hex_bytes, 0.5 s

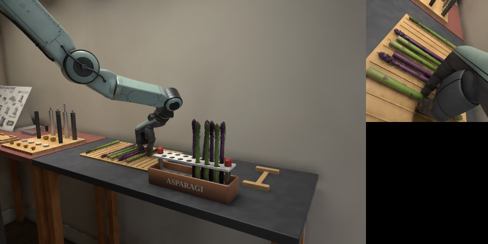R -157 327 1069, -2 100 2, -78 -3 63, 0, tips 19 45 148, 22 70 150, 8 53 79, -13 50 71. Base. Camera 354, 0 18 98, 100 0 0

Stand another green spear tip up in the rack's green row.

80980D6DF800800800FFF80080080080080080080180D7FD80080A7F0800800800
